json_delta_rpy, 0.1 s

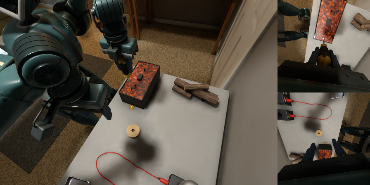R 403 -289 300, -1 6 -100, -100 -10 1, 55. L 414 -77 266, 0 1 -100, 99 -17 -1, 32. Base. Camera 587 -409 628, -22 52 -82, 97 23 -11

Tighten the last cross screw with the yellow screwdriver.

{"left": {"position": {"x": -0.1, "y": -0.3, "z": -0.2}, "rotation": {"roll": 0.0, "pitch": 0.0, "yaw": 0.2}, "grip": 0.00}}
